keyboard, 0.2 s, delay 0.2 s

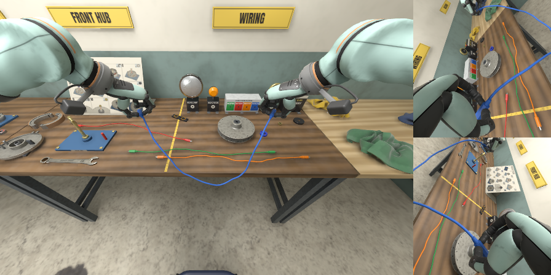R 183 225 324, 13 97 21, -85 0 52, 2, tips 15 28 91, 15 47 92, 6 38 53. L -181 225 323, -12 97 21, -85 1 -53, 2, tips 15 -28 90, 16 -47 92, 5 -38 53. Base. Head 0 31. Camera 467, 0 69 72, 100 0 0

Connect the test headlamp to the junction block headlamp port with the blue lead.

R> d1 f1 w1 x2 L> d1 w1 x2 thumb 1 0 1 B 48 -22 0.0
